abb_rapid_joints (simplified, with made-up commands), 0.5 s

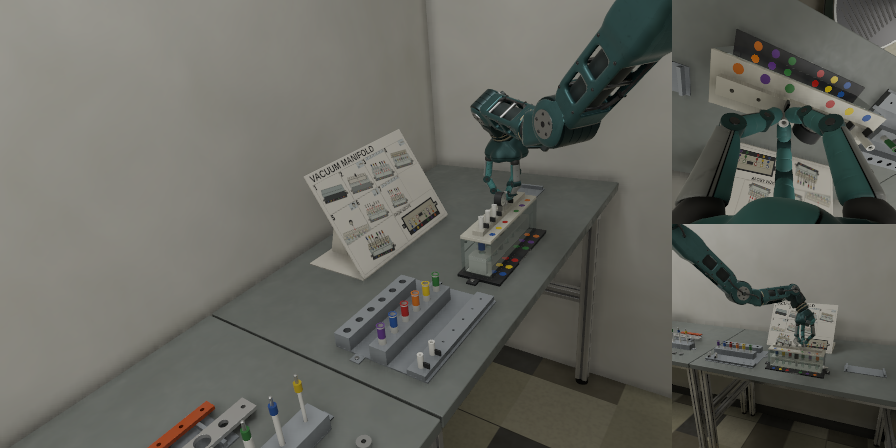R joints 13 37 56 -35 -74 -114, 582 -174 154, 0 2 -100, -26 96 1, 6, tips 0 -11 152, 9 5 152, -10 6 152. Torso joints 828. Base. Camera -324 682 674, 84 -36 -41, -45 -88 -15
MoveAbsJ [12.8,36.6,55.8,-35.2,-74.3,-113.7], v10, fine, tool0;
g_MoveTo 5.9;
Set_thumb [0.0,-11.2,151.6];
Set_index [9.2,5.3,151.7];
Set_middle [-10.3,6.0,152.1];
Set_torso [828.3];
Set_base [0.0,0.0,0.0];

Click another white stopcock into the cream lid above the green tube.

MoveAbsJ [12.8,37.7,50.5,-35.9,-71.0,-111.2], v50, fine, tool0;
g_MoveTo 0.0;
Set_thumb [0.0,0.0,145.6];
Set_index [-5.8,-1.7,142.7];
Set_middle [6.2,-3.8,141.8];
